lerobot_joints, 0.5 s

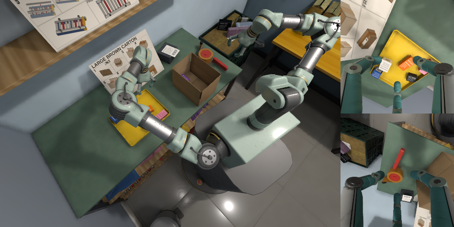R joints 141 67 -124 123 -112 95 114, 441 -343 1049, 35 0 -94, 0 100 0, 65, tips 0 -40 147, 35 20 147, -35 20 146. L joints 117 31 -119 87 -108 102 -89, 560 245 990, 5 19 -98, -28 -94 -20, 78, tips 0 47 146, 41 -24 146, -40 -23 146. Torso joints 306. Base. Camera 9 359 1782, 36 -18 -91, -54 -84 -5
{"right_j1.pos": 141.1, "right_j2.pos": 66.7, "right_j3.pos": -123.6, "right_j4.pos": 123.3, "right_j5.pos": -111.5, "right_j6.pos": 94.7, "right_j7.pos": 114.0, "right_grip.pos": 46, "right_thumb_x.pos": 0.0, "right_thumb_y.pos": -40.3, "right_thumb_z.pos": 146.6, "right_index_x.pos": 35.3, "right_index_y.pos": 20.4, "right_index_z.pos": 146.9, "right_middle_x.pos": -35.0, "right_middle_y.pos": 20.0, "right_middle_z.pos": 146.4, "left_j1.pos": 117.2, "left_j2.pos": 31.5, "left_j3.pos": -118.6, "left_j4.pos": 87.1, "left_j5.pos": -107.6, "left_j6.pos": 102.0, "left_j7.pos": -89.2, "left_grip.pos": 55, "left_thumb_x.pos": 0.0, "left_thumb_y.pos": 47.0, "left_thumb_z.pos": 146.3, "left_index_x.pos": 40.7, "left_index_y.pos": -23.5, "left_index_z.pos": 146.1, "left_middle_x.pos": -40.3, "left_middle_y.pos": -23.0, "left_middle_z.pos": 146.0, "t1.pos": 306.5, "forward.pos": 0.0, "left.pos": 0.0, "turn_left.pos": 0.0}

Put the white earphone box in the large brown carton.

{"right_j1.pos": 141.1, "right_j2.pos": 66.7, "right_j3.pos": -123.6, "right_j4.pos": 123.3, "right_j5.pos": -111.6, "right_j6.pos": 94.7, "right_j7.pos": 114.0, "right_grip.pos": 46, "right_thumb_x.pos": 0.0, "right_thumb_y.pos": -41.0, "right_thumb_z.pos": 147.4, "right_index_x.pos": 35.5, "right_index_y.pos": 20.6, "right_index_z.pos": 147.2, "right_middle_x.pos": -35.1, "right_middle_y.pos": 20.0, "right_middle_z.pos": 146.3, "left_j1.pos": 108.7, "left_j2.pos": 43.1, "left_j3.pos": -122.2, "left_j4.pos": 77.6, "left_j5.pos": -109.9, "left_j6.pos": 99.1, "left_j7.pos": -73.7, "left_grip.pos": 55, "left_thumb_x.pos": 0.0, "left_thumb_y.pos": 47.2, "left_thumb_z.pos": 146.4, "left_index_x.pos": 40.9, "left_index_y.pos": -23.7, "left_index_z.pos": 146.2, "left_middle_x.pos": -40.6, "left_middle_y.pos": -23.2, "left_middle_z.pos": 146.0, "t1.pos": 306.5, "forward.pos": 0.0, "left.pos": -0.1, "turn_left.pos": 0.0}
